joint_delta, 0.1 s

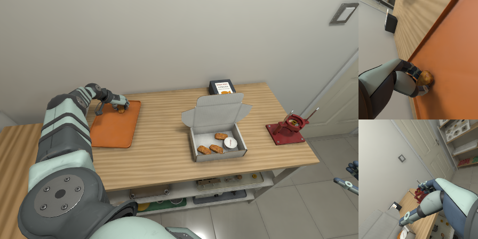R joints 138 97 20 133 -7 14 -13, 477 -231 285, 46 88 -9, 87 -47 -16, 81, tips 13 -10 103, 18 89 104, 3 90 105, -11 90 102. L joints 78 62 25 34 -26 -40 -91, 467 635 22, 11 29 -95, -78 62 10, 28, tips 13 -18 105, 18 -59 105, 3 -58 106, -11 -55 102. Torso joints 835. Base. Head 32 52. Camera 117 41 702, 52 33 -78, 54 -84 0

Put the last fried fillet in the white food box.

L500500500500500500500483t501487497i500506499m500503499r500501500 B500500500
